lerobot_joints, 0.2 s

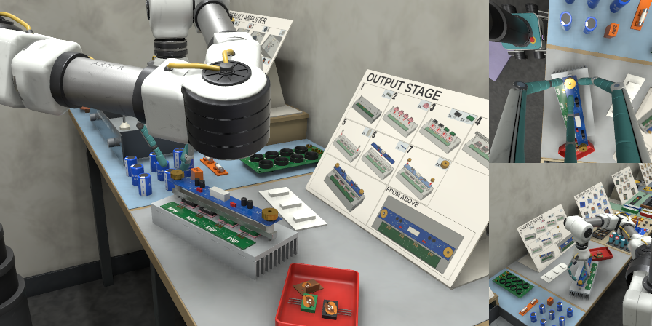R joints 83 63 -62 131 -85 106 -82, 363 -209 903, 0 0 -100, 85 -52 0, 38, tips 0 -25 199, 22 12 200, -22 13 200. Torso joints 246. Base. Camera -59 -1003 1246, 55 75 -36, 80 -59 0
{"j1.pos": 82.9, "j2.pos": 62.8, "j3.pos": -61.7, "j4.pos": 130.9, "j5.pos": -85.4, "j6.pos": 106.1, "j7.pos": -81.5, "grip.pos": 22, "thumb_x.pos": 0.0, "thumb_y.pos": -25.1, "thumb_z.pos": 199.5, "index_x.pos": 21.6, "index_y.pos": 12.4, "index_z.pos": 199.6, "middle_x.pos": -22.0, "middle_y.pos": 13.0, "middle_z.pos": 199.8, "t1.pos": 246.3, "forward.pos": 0.0, "left.pos": 0.0, "turn_left.pos": 0.0}

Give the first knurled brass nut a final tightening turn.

{"j1.pos": 81.7, "j2.pos": 63.4, "j3.pos": -62.1, "j4.pos": 131.4, "j5.pos": -86.7, "j6.pos": 105.1, "j7.pos": -81.9, "grip.pos": 21, "thumb_x.pos": 0.0, "thumb_y.pos": -25.0, "thumb_z.pos": 199.5, "index_x.pos": 21.5, "index_y.pos": 12.3, "index_z.pos": 199.6, "middle_x.pos": -22.1, "middle_y.pos": 13.1, "middle_z.pos": 199.7, "t1.pos": 246.3, "forward.pos": 0.0, "left.pos": -0.1, "turn_left.pos": 0.0}
